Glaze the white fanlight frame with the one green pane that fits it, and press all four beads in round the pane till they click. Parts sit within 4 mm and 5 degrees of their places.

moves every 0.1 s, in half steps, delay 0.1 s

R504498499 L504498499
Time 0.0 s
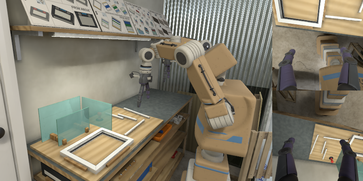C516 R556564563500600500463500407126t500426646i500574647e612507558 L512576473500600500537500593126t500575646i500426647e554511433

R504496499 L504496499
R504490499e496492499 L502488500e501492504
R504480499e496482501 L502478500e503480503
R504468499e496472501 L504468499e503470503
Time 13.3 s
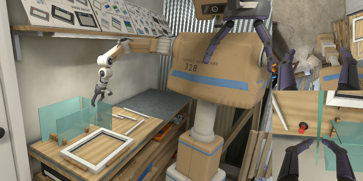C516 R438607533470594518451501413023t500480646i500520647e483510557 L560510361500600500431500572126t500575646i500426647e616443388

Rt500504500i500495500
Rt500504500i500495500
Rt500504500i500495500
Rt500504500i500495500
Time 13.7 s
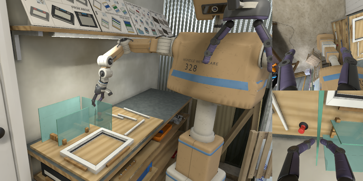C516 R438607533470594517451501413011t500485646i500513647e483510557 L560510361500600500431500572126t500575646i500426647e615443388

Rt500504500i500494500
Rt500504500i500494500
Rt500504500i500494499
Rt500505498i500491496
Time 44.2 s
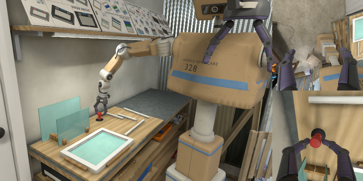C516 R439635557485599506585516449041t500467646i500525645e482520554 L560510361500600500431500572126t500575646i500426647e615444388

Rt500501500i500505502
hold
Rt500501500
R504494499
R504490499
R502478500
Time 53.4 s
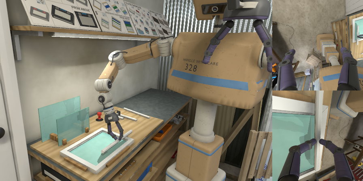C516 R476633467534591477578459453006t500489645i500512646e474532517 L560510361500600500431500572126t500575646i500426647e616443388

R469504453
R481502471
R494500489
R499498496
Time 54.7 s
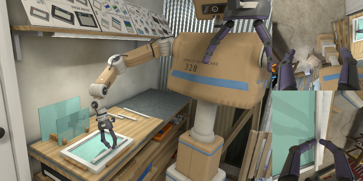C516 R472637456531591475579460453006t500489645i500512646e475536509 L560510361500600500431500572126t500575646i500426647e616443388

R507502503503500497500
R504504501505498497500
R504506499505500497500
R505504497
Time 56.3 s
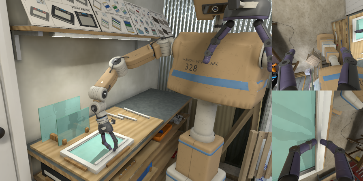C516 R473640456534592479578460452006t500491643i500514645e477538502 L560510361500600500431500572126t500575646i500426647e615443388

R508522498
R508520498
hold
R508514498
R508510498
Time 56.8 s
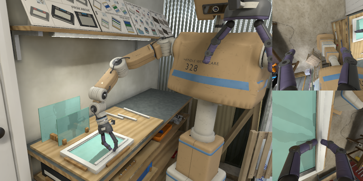C516 R473641456535591478577459452007t500492643i500515644e478538501 L560510361500600500431500572126t500575646i500426647e615444388

R508500498
R508490498
R506488499
R506488499t500512495i500478491
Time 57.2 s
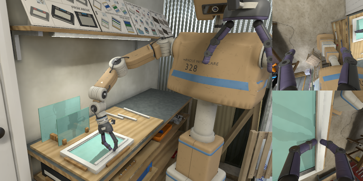C516 R473640456534592479578460451006t500490644i500512645e477537503 L560511361500600500431500572126t500575646i500426647e615444388

R504490499
Rt500514493i500480491
hold
Rt500516492
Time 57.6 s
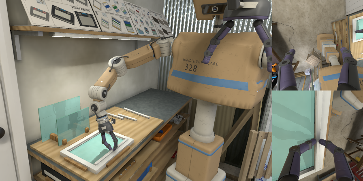C516 R474639456534592479578460451005t500489645i500511645e477537503 L560510361500600500431500572126t500575646i500426647e616443388

Rt500512495i500486494
Rt500504498i500495498
Rt500499500i500501500
Rt500497500i500503500
Rt500495500i500505500
Rt500493500i500507500
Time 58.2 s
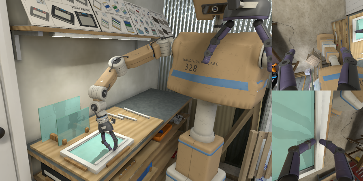C516 R473639456534592479578460452012t500485645i500514646e476537503 L560510361500600500431500572126t500575646i500426647e616443388

hold
Ri500504501
R504496501t500499501
R504488501
R504480501
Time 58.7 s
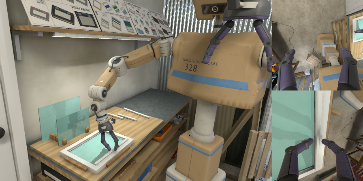C516 R474639456534592479578460452023t500479646i500520647e476537504 L560510361500600500431500572126t500575646i500426647e616443388

R502474502
R502476502
R504484501
hold
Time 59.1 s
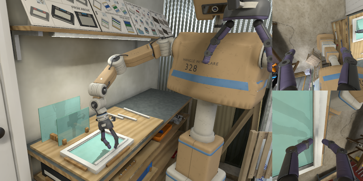C516 R473634456534592479578460451024t500479646i500520647e475534506 L560510361500600500431500572126t500575646i500426647e616443388

hold
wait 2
R506494511500496500500
R509492525500492500500
R515490548500486500500e492484530
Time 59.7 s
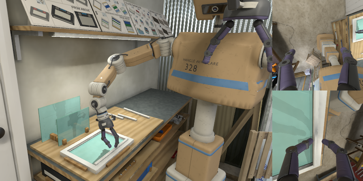C516 R474634458535592480579460454024t500479646i500520647e474534508 L560510361500600500431500572126t500575646i500426647e616443388

R517490570500480500500e491478543
R521488589498472500500
R527490605500468500500
R530490610500466500500
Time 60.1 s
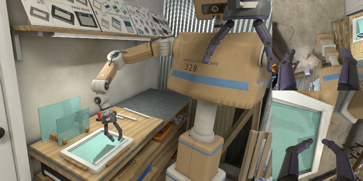C516 R478632475537592486586460468024t500479646i500520647e473529520 L560510361500600500431500572126t500575646i500426647e616443388

R530490610502466498500
R528492609502466498500
R528494611500466500500
R530494610500466500500
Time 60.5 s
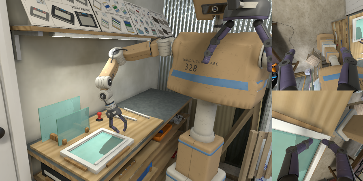C516 R483631498540592495591460490024t500479646i500520647e474525533 L560510361500600500431500572126t500575646i500426647e616443388

R528494609502466500500
R527496607502466500500
R530498608500466500500
R530500608500466500500
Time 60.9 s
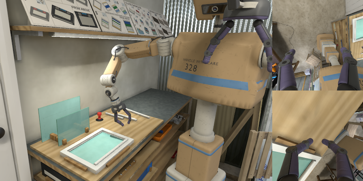C516 R489631521540592505591460513024t500479646i500520647e477522545 L560510361500600500431500572126t500575646i500426647e615443388

R528500609502466500500
R528502609502466500500
R530502608500466500500
R530504608500466500500
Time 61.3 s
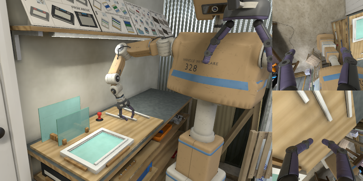C516 R494632544538592514585460534024t500479646i500520647e482519555 L560510361500600500431500572126t500575646i500426647e615443388

R529504606500468500500
R528506611502466500500
R528506609500466502500
R530508608500466502500
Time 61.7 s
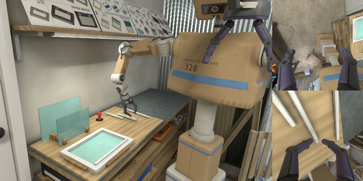C516 R500634566533591523574459553024t500479646i500520647e487517562 L560510361500600500431500572126t500575646i500426647e615444388

R530508608500466500500
R525508595500470500500
R522508583500476502500
R517504558500482502500
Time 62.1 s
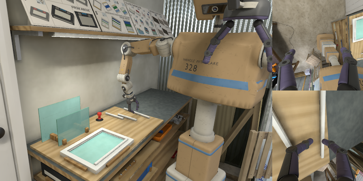C516 R504636586528591529562459567024t500479646i500520647e490516565 L560510361500600500431500572126t500575646i500426647e615444388

R512502536500488502500
R506498517
hold
R504496499500500500500
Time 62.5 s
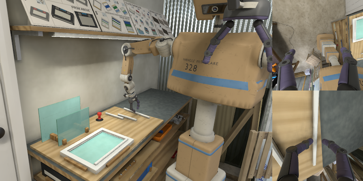C516 R506637591526591531558459571024t500479646i500520647e491517565 L560511361500600500431500572126t500575646i500426647e615444388

R504498499
hold
R502504500
R504512499
R504520501
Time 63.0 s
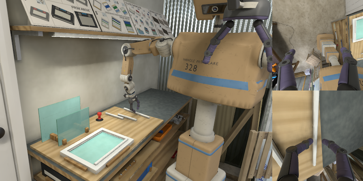C516 R506638591526591531558459571024t500479646i500520647e490518564 L560510361500600500431500572126t500575646i500426647e615444388

R504524501
R504520499e501524494
R504512499e502516498
hold
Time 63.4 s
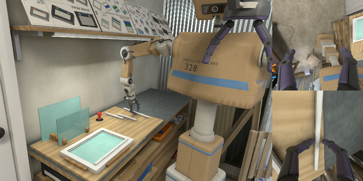C516 R506642591526591531558459570021t500482645i500520647e489522563 L560511361500600500431500572126t500575646i500426647e615444388

Rt500497501
hold
Rt500495502
Rt500501502i500495500
hold
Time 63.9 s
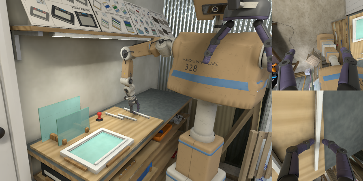C516 R506642591526592531558460571020t500483645i500520647e489522562 L560510361500600500431500572126t500575646i500426647e615444388

Rt500502501i500495500
Rt500503501i500495500
Rt500503501i500495500
Rt500501500i500496498
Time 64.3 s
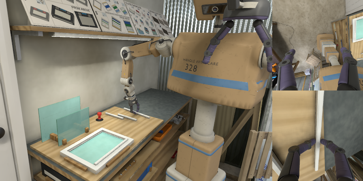C516 R506643591526592531558460571010t500488646i500515647e489523562 L560510361500600500431500572126t500575646i500426647e615444388

Rt500505497i500486494
Rt500511494i500478489
Rt500514493i500476488
Ri500477489
hold
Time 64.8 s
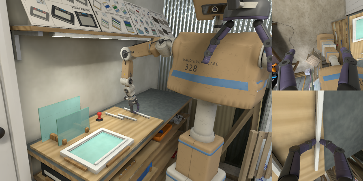C516 R506643591526591531558459571007t500489645i500512646e489523562 L560510361500600500431500572126t500575646i500426647e615444388

hold
R502494498
R499488494500498500500
R492480483500492500500
R483474469500484500500
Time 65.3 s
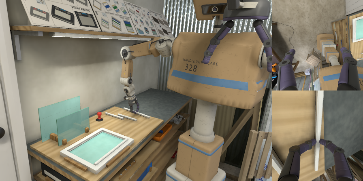C516 R505641590525591532556459572006t500489645i500512646e489521563 L560510361500600500431500572126t500575646i500426647e615444388

R473474453500476500500
R466476436500470500500
R459478423500466500500
R457482415500462500500
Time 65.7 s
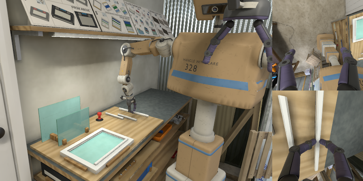C516 R498636578519592536541460582006t500489645i500512646e489518563 L560510361500600500431500572126t500575646i500426647e615444388

R454486410502460500500
R453488406502460500500
R455490407500462500500
R454490403500462498500
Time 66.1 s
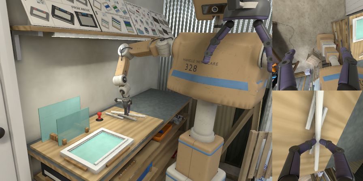C516 R487634559508592539516460590006t500489645i500512646e484522556 L560511361500600500431500572126t500575646i500426647e615444388

R455490405502462500500
R453492404502460500500
R455492405500462500500
R453492404500462500500
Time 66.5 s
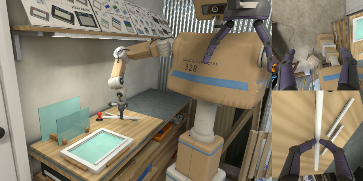C516 R477633539498591541491459591006t500489645i500512646e478526543 L560511361500600500431500572126t500575646i500426647e615444388

R453492406500462500500
R451492406502460500500
R451492408500460500500
R452492410500462500500
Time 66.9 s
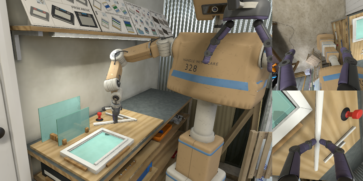C516 R466632520488591539466460585006t500489645i500512646e474529529 L560510361500600500431500572126t500575646i500426647e615444388

R452492412500462500500
R450494411500460500500
R450496413500460502500
R450498413500460502500
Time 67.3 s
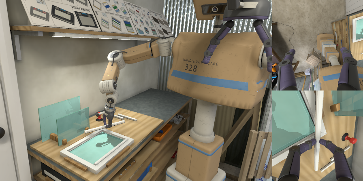C516 R455632502478591534444459572006t500489645i500512646e473530516 L560510361500600500431500572126t500575646i500426647e615444388

R452500412500460500500
R454502418500462500500
R459504425500466502500
R466506438498472502500t500514493i500479490
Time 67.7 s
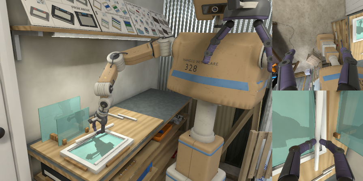C516 R444633485470591528427459555006t500489645i500512646e474531503 L560510361500600500431500572126t500575646i500426647e616444388

R476504454498480500500
R486502472498486500500
R495498487
hold
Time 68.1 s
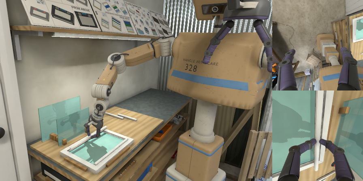C516 R440634477467591524421460546006t500489645i500512646e476532498 L560510361500600500431500572126t500575646i500426647e616443388

hold
hold
R501500504502500502500
R495504507
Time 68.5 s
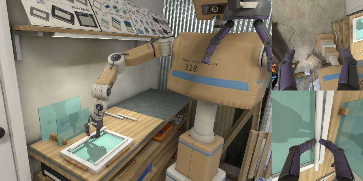C516 R440634478467591524421459546006t500489645i500512646e476532497 L560510361500600500431500572126t500575646i500426647e616443388

R490510508504500501500
R488512509
R489508504502500502500
R492502502
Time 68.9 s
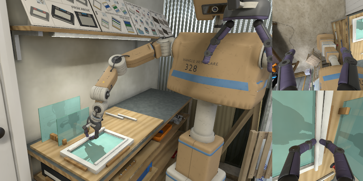C516 R437637479467591526422458546006t500489645i500512646e477535495 L560510361500600500431500572126t500575646i500426647e616444388

R497500497
R502502498498500502500
R503504497495500503500
R502504500493500504500
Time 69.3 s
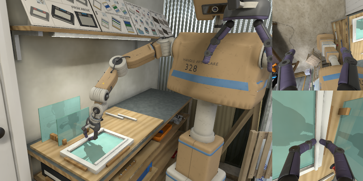C516 R437639479466590525422458546006t500489645i500512646e478536495 L560510361500600500431500572126t500575646i500426647e616444388

R501502504495500503500
R499500504497500503500
R497498507
hold
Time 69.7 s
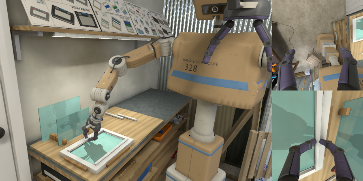C516 R436639479464591523423458547006t500489644i500512646e477536497 L560510361500600500431500572126t500575646i500426647e615444388

R501498504
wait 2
R501502504
R501508504
R501514504
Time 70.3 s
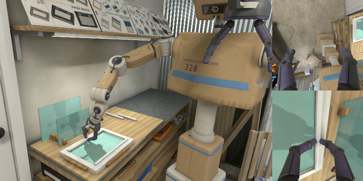C516 R436639480464591523423458547006t500490644i500513646e477536497 L560510361500600500431500572126t500575646i500426647e615444388

R501520504
R501522504t500512495i500476489
R499524504e514512479
Re511510483
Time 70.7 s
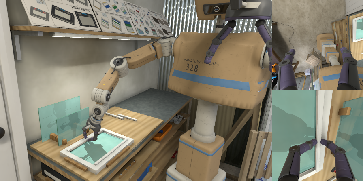C516 R436640479463590523423457547007t500491643i500515645e478537495 L561510361500600500431500572126t500575646i500426647e615444388

hold
R497516507
R499512506
R499502504
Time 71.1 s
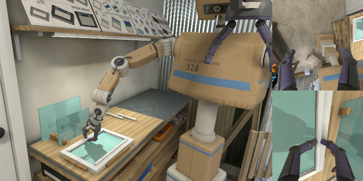C516 R436640479463590523423457547007t500491643i500515645e478536495 L561511361500600500431500572126t500575646i500426647e614444388

R499492504
R499490504
R501490504
Ri500479490
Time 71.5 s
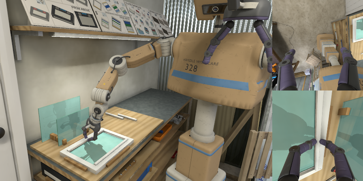C516 R436639480464591523423458547006t500489645i500512646e477535496 L560511361500600500431500572126t500575646i500426647e615444388

Rt500515493
hold
hold
Rt500508497i500490496
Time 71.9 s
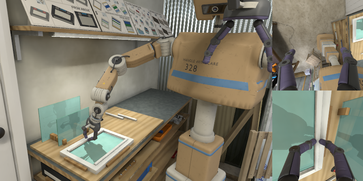C516 R436639480464591523423458547006t500488645i500511646e477535496 L560510361500600500431500572126t500575646i500426647e616443388

Rt500499500i500499500
Rt500498500i500502500
Rt500496500i500504500
Rt500494500i500507500
Rt500493500
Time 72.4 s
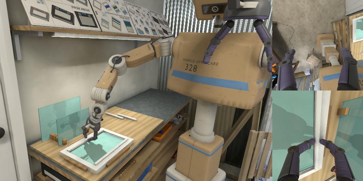C516 R435639480464591523423458547015t500483645i500515646e477534496 L560510361500600500431500572126t500575646i500426647e616443388

Rt500496500
Rt500497501i500502500
R504492501
R504484501t500497501i500501500
